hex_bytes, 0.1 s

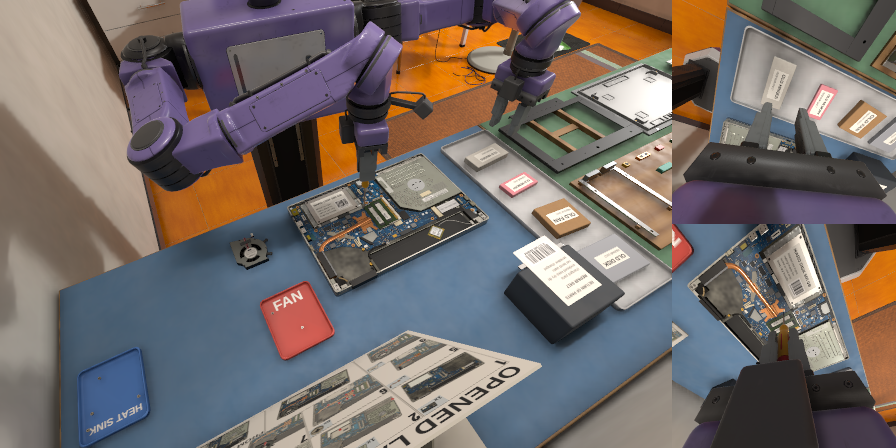R 37 450 485, 0 100 0, -15 0 99, 16. L 345 468 636, 0 100 0, 64 1 -77, 34. Base. Camera 1390, -3 78 62, 100 4 0

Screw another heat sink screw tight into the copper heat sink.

7FF801824803802873FEE800800800800800800A2D800800800
